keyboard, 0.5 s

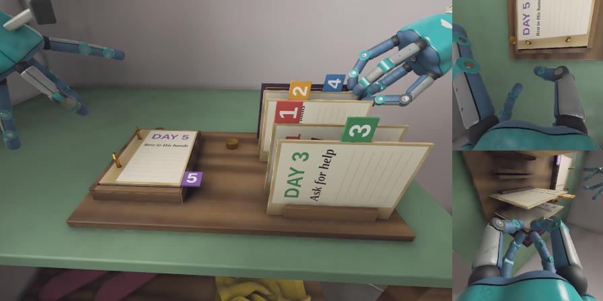R 209 112 333, -74 67 4, -44 -52 73, 18, tips 0 -17 122, 15 0 121, 0 14 121, -15 0 121. L -225 121 312, 38 86 34, 62 3 -78, 31, tips 0 23 123, 96 0 108, 0 -22 123, -96 0 108. Base. Head 12 34. Camera 233, 0 55 83, 100 0 0

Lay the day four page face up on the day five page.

R> a8 f7 w1 q1 x11 thumb 0 1 4 index 1 0 5 middle 0 1 5 ring -3 0 5
